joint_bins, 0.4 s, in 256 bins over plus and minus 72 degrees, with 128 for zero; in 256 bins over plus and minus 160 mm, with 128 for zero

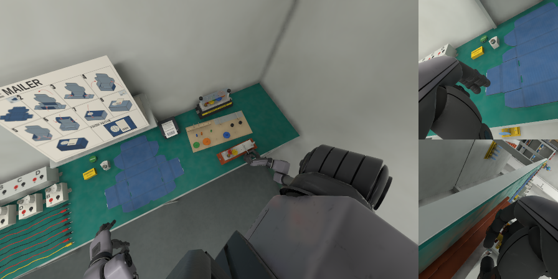R joints -37 18 57 -15 59 -78, 185 -401 840, 95 -29 -14, 25 93 -25, 3, tips 15 33 109, 22 59 110, 5 43 74, -11 40 66, -27 37 60. L joints -20 24 124 14 -65 14, 381 347 1005, 0 0 -100, -100 0 0, 96, tips 15 12 123, 26 -105 124, 5 -106 125, -16 -106 122, -40 -102 103. Torso joints 641. Base. Camera 197 -42 1728, 24 -27 -93, -74 -67 0

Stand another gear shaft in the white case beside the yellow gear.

129 128 128 128 128 129 0 128 129 128 128 123 128 128 128 128 128 128 128 128 128 128 128 128 128 128 128 128 255 128 128 128 128 128 128 128 128 128 128 128 128 128 128 128 128 128 128 128
